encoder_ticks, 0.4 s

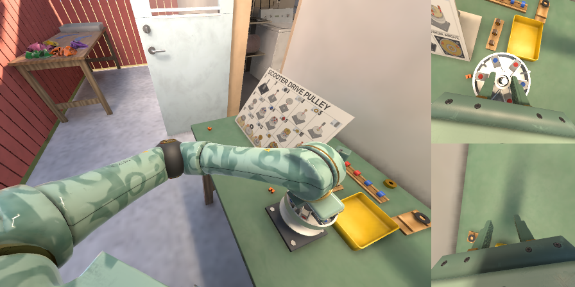R joints 125 75 -119 115 136 -136 28, 372 -457 182, -20 -36 -91, -87 50 -1, 46. L joints 70 1 -74 106 79 -109 -102, 410 -135 138, 33 -38 -86, -76 -65 -1, 33. Torso joints 324. Base. Camera 149 28 523, 67 25 -70, 35 -94 0
3465,2897,689,3356,3593,506,2371,46,2844,2058,1206,3259,2948,806,891,33,324,0,0,2048

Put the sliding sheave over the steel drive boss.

3465,2897,689,3357,3593,506,2371,46,2818,2066,1191,3252,2906,837,868,23,324,0,0,2048
